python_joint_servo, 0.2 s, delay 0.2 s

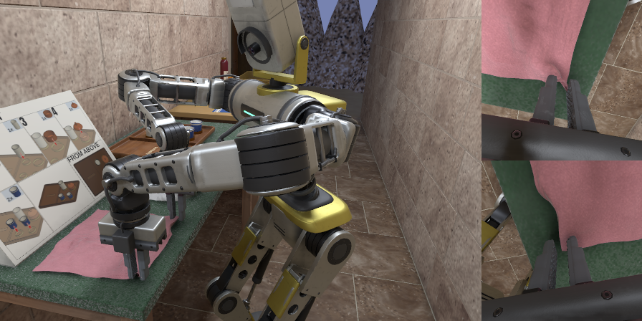R joints 98 18 -105 119 -89 76 48, 309 -18 24, 0 0 -100, 79 -62 0, 14. L joints 105 37 -116 102 99 -71 -67, 441 154 24, 0 0 -100, -79 62 0, 14. Torso joints 365. Base. Camera 506 714 480, -42 -82 -38, -89 45 1
right.servo_j([1.707, 0.318, -1.827, 2.073, -1.554, 1.321, 0.829])
right.gripper.move(0.014)
left.servo_j([1.830, 0.639, -2.028, 1.787, 1.720, -1.236, -1.161])
left.gripper.move(0.014)
torso.move(0.365)
base.move(0.000, 0.000, 0.000)

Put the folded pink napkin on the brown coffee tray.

right.servo_j([1.721, 0.323, -1.811, 2.078, -1.532, 1.333, 0.826])
left.servo_j([1.842, 0.642, -2.016, 1.790, 1.733, -1.255, -1.163])
